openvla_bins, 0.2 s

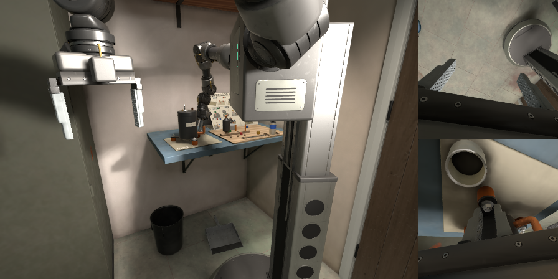R -77 -68 1284, -20 97 -12, 87 12 -48, 21. L -189 -26 360, 2 96 29, 74 -21 64, 110. Base. Camera 356, -3 -96 -28

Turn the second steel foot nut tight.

128 128 128 124 53 106 50 128 128 128 128 128 128 255 128 128 128
